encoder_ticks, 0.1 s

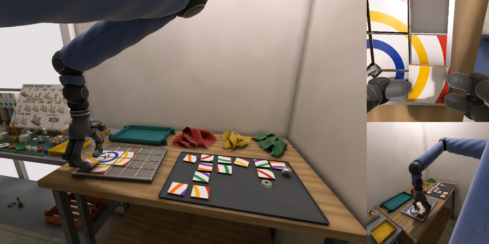R joints 106 11 -110 127 -68 2 -1, 506 64 54, 0 -1 -100, -92 -40 0, 46, tips 0 -35 159, 15 34 160, -15 34 160. Torso joints 634. Base. Camera 225 -571 390, 79 54 -29, 56 -83 -1
3248,2178,794,3492,1273,2073,2041,46,0,-35,159,15,34,160,-15,34,160,634,0,0,2048

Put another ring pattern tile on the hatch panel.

3238,2160,793,3489,1280,2055,2032,31,0,-30,157,15,30,160,-15,30,159,633,0,0,2048
